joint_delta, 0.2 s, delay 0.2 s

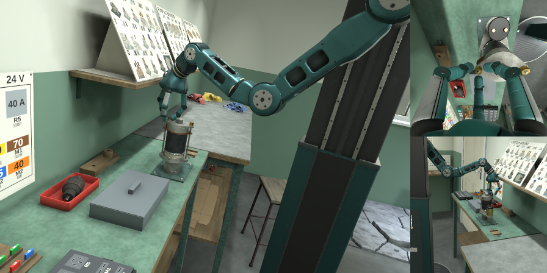R joints 93 33 82 -7 -72 -168, 46 -552 214, 2 -7 -100, 25 97 -7, 23, tips 0 -20 153, 17 10 152, -17 10 153. Torso joints 812. Base. Camera 821 -28 462, -86 -41 -31, -47 86 18

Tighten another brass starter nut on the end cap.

R500500498500501501487t500509500i495497501m507496500 B500500500
